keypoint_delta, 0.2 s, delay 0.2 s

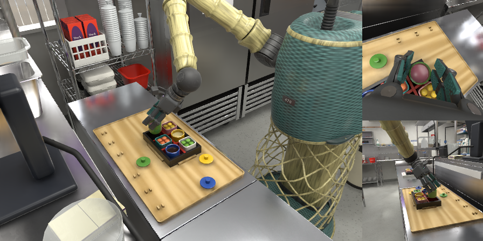R -136 629 916, -63 77 12, 18 -1 98, 52. Base. Camera 739, -2 57 82, 100 4 0

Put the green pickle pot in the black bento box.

R500505498501501507501501495 B500500500
